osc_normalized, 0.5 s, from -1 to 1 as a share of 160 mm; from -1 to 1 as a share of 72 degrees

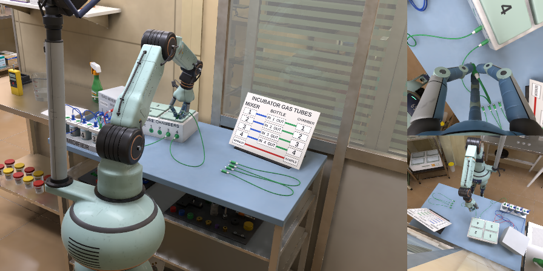R 584 92 174, 5 24 -97, 54 -83 -17, 8, tips 0 -13 145, 9 6 145, -10 6 146. Base. Camera -1013 -704 897, 84 35 -42, 41 -91 5

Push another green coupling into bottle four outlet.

[-0.237, 0.635, 0.142, -0.014, -0.094, 0.318, 0.87, 0.000, 0.000, 0.000, 0.000, 0.000, 0.000, 0.000, 0.000, 0.000, 0.000, 0.000, 0.000]
